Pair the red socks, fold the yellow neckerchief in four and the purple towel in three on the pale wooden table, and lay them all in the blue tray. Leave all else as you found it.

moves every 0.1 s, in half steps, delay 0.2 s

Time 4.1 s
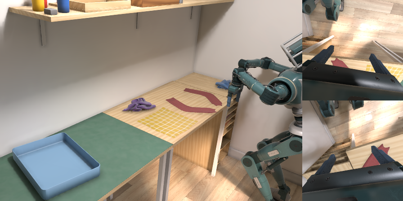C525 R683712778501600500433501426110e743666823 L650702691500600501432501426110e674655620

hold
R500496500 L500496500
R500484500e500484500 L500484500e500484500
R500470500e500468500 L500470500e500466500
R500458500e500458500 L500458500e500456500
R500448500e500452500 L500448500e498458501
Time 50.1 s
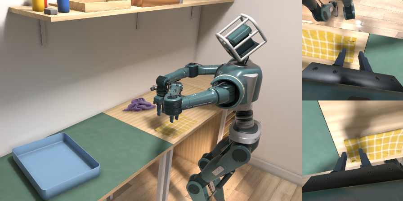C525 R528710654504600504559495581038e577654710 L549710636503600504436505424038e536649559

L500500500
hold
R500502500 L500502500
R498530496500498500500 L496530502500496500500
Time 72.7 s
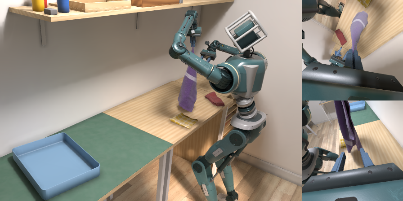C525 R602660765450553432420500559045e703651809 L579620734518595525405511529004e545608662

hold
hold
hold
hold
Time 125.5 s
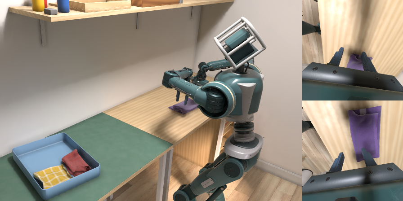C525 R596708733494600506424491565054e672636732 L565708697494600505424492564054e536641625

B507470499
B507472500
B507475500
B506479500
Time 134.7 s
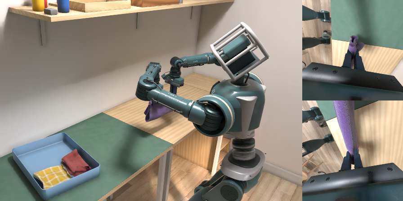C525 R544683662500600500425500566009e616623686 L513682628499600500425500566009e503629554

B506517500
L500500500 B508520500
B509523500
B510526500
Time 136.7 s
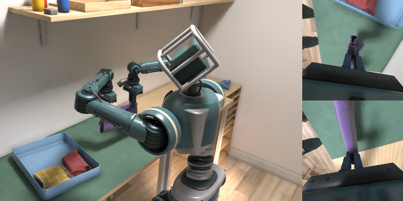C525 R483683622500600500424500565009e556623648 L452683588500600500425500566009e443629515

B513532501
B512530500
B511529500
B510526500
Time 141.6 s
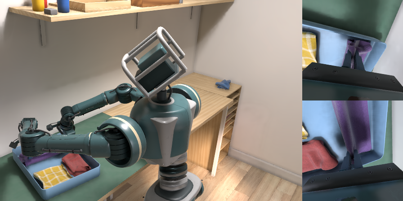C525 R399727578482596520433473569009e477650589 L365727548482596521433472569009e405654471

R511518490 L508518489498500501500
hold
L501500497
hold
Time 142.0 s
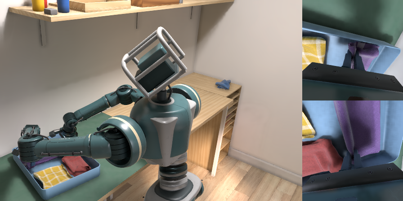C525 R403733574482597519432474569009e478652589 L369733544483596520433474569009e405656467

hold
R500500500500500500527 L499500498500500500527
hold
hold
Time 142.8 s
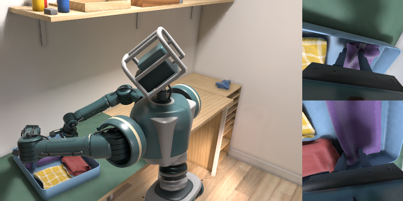C525 R403733574482597519432474569036e478652590 L369733544482596519433474569036e404656466

R501486497 L502486499
R503472496 L503472496
R505460496 L503460496
R504448498 L502448499
R505424496499500498500 L505424497499500498500e495458489
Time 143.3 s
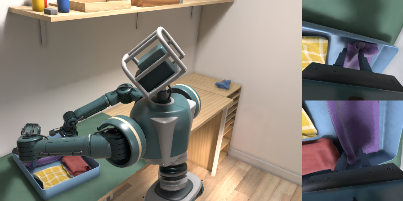C525 R403730574482597519432474569036e478650590 L369730543482596519433474569036e404654465

R513402489498498496500 L513402489496500497500e496446482
R536398473495496494500 L536398473492498493500e498448468
R558412456490496489500 L559412458490494489500
R573428444486494485500 L574428446487494486500
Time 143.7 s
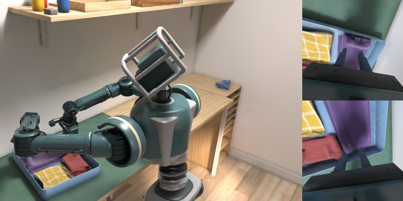C525 R405714572483597518432475569036e479639594 L371713542483597518432475569036e403646462

R579438439484494486500 L579436439486494485500
R579446439484494486500 L580444441486494485500e507466461
R571452445487494486500 L572454447486494485500
R555464457489496487500 L555464457488496488500
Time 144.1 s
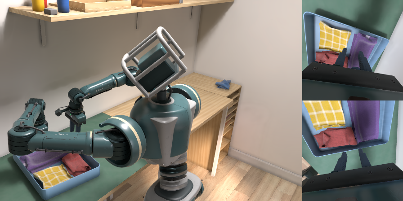C525 R420697561491599509427488567036e485629600 L386696531491599509428488568036e404638451

R537476471493498490500 L538476473492496493500
R520490486496498495500 L520488486496498495500
R506498495
hold
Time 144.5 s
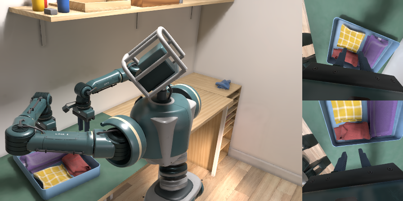C525 R432688552499600501424499566036e488625602 L398688521499600501424499565036e406633446

hold
R500500500
hold
R497512495500508500488 L491500487
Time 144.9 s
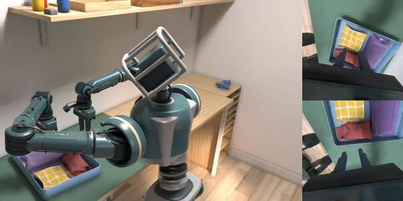C525 R433688551500600500424500565036e488625603 L399687521500600500424500566036e406633446

R493532486500522500500 L475500459
R487556473499536498500 L460502433
R482578462499548498500 L451502415
R477590458500550500500 L452500416
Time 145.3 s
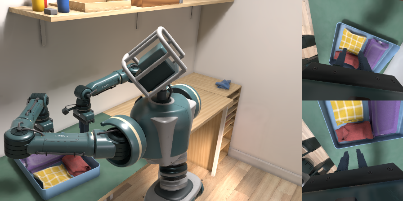C525 R432693549500600500432500573024e487626602 L395687515500600500424500566036e406634442

R475594454500544500500 L463500434
R479582461500534500500 L475500454
R485562469501524502500 L482500469
R491536482501514502500 L489500483
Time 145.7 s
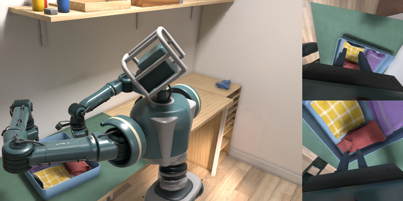C525 R427712539501600500461501592024e479636593 L386688499500600500424500566036e411636429

R496516493 L496500493
Le502490499
Re499494498
hold
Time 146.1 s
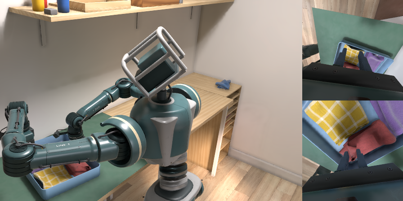C525 R425719536500600500470500595024e476642587 L384688495500600500425500566036e413637425

hold
hold
R494516514500500500476
R489532528
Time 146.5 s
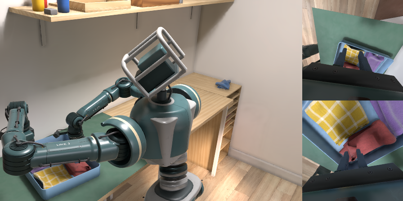C525 R425719536500600500470500595024e476641587 L384688495500600500424500566036e413635426

R487540533
R487538529
R494536519
R497530508
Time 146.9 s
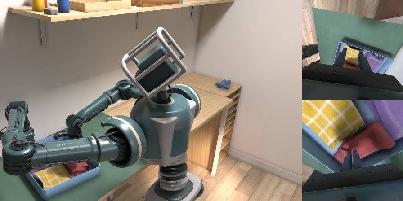C525 R423726542500600500470500595002e477645588 L384688495500600500424500566036e413635426

R501526497
R504522489
R509514478
R512504470
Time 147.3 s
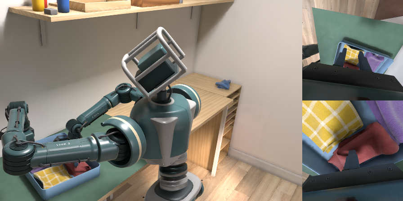C525 R423732543500600500470500595000e477649588 L384688495500600500424500566036e413635426

R513500467
R512498470
R513498467
R513500467
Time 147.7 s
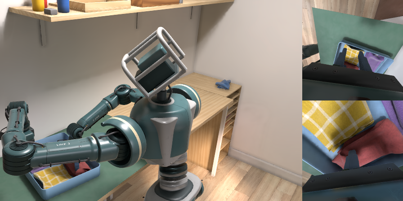C525 R425734536500600500470500595000e476650585 L384688495500600500424500566036e413635426

R513500467
R514498469
R513490471
R510482475
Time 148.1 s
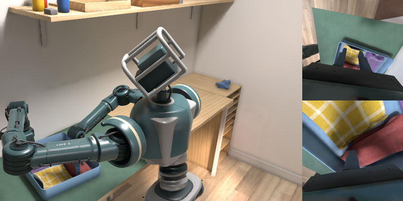C525 R428733529500600500470500595000e474650582 L384688495500600500424500566036e413635426

R505468484
R504452498500498500530
R504432518500492500500
R505416533500484500500
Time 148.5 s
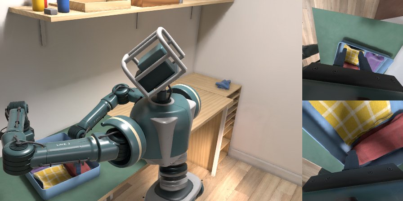C525 R430728525500600500469500595000e473647580 L384688495500600500424500566036e413635426

R507408541500482500500
R507410541499480498500
R505428533499484498500
R504454522500490500500
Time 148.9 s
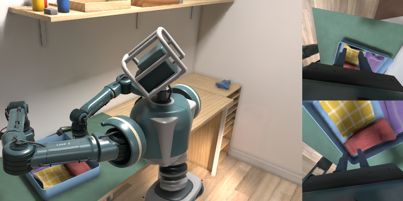C525 R431709532499600500459500591030e477637588 L384688495500600500424500566036e413635426

R503476510500494500500
hold
hold
R500502500
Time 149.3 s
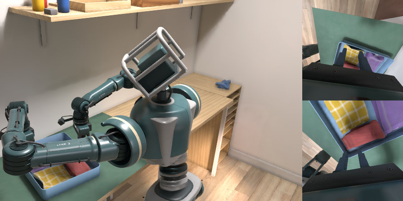C525 R432700536500600500452500588030e480631593 L384688495500600500424500566036e413635426

hold
hold
hold
hold
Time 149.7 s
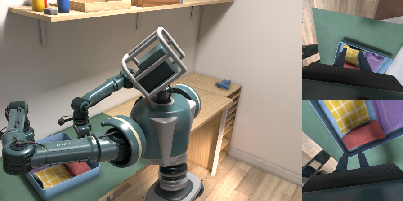C525 R432700536500600500452500588030e480631593 L384688495500600500424500566036e413635426

hold
hold
hold
hold
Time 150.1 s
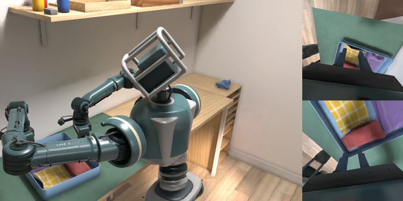C525 R432700536500600500452500588030e480631593 L384688495500600500424500566036e413635426

done
